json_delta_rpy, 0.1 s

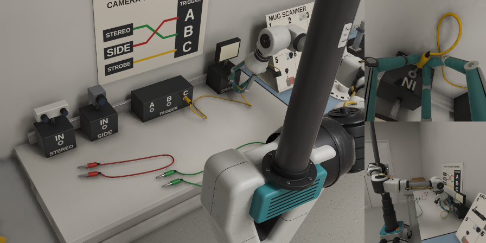R 691 -468 49, 40 4 -92, -10 100 0, 7, tips 0 -15 199, 4 6 197, -4 5 198. Camera -354 414 995, 65 -41 -64, -48 -88 7

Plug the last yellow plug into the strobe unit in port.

{"arm": {"position": {"x": 2.7, "y": 0.8, "z": -0.1}, "grip": 0.02}}
